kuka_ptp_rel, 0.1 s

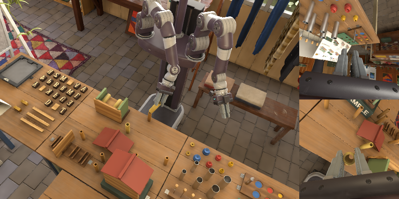R joints -54 29 42 74 103 -31 72, 449 156 235, 63 1 -78, 59 -65 47, 28. L joints 49 8 46 112 0 -36 -1, 347 525 282, 50 58 -65, -76 65 1, 14. Torso joints 835. Base. Camera 1216 467 1352, -54 -27 -80, -51 86 6

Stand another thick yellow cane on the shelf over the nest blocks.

R: PTP_REL {A1 -0.22, A2 -2.65, A3 1.38, A4 3.65, A5 -5.24, A6 -2.88, A7 -4.06}
R: GRIP(19.1)
